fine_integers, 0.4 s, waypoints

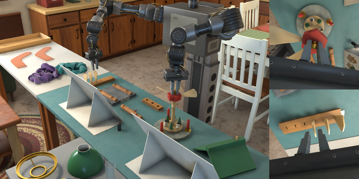R 540 -416 134, 0 0 -100, 100 -3 0, 20. L 544 312 235, 0 0 -100, 86 -51 0, 15. Base. Camera 1530 1144 912, -58 -67 -46, -75 66 -1
53973,-41631,13406,22552,21836,5,1993,54422,31179,23490,-27305,-15528,4,1508,0,0,0

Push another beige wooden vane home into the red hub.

54004,-41667,12379,22547,21824,10,1993,54411,31190,23478,-27296,-15561,-2,1,-3,3,3
